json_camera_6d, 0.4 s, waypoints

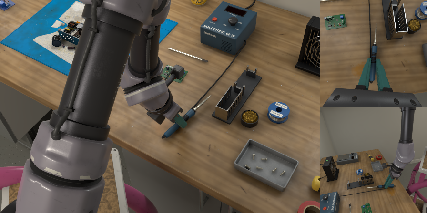R 50 39 1102, 35 35 87, 71 51 -49, 15. Camera 1763, -8 -63 -77
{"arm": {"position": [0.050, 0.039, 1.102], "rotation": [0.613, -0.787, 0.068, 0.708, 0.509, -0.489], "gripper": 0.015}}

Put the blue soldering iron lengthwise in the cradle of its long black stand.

{"arm": {"position": [0.050, -0.014, 1.068], "rotation": [0.826, -0.541, -0.158, 0.347, 0.708, -0.615], "gripper": 0.000}}
